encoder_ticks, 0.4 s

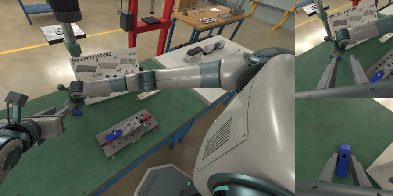R joints 58 -3 -66 46 -145 64 38, 807 43 881, 41 7 -91, 17 -99 0, 36. L joints 58 60 -57 129 -112 52 16, 594 163 1187, 50 -61 -61, -77 -64 0, 35. Torso joints 875. Camera 220 255 1603, 29 -60 -75, -84 -54 10
2707,2017,1300,2570,395,2773,2483,36,2709,2731,1396,3513,770,2640,2227,35,875

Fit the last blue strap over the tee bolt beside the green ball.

2706,2015,1299,2565,394,2769,2482,36,2708,2732,1396,3513,770,2639,2227,35,874
